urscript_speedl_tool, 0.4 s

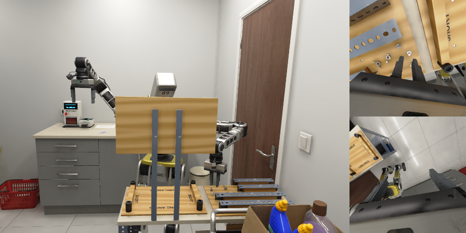R -510 153 1295, 0 100 0, -98 0 21, 110. L 228 564 1156, 0 100 0, -86 0 50, 22. Base. Camera 631, 0 17 98, 100 -3 0

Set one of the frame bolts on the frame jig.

speedl(in_tool([0.000, 0.000, 0.000, 0.00, 0.00, 0.00]), a=5) # right
rq_move(0) # right
speedl(in_tool([0.008, 0.008, 0.042, 0.00, 0.00, 0.00]), a=5) # left
rq_move(203) # left
set_base([0.000, 0.000, 0.000])
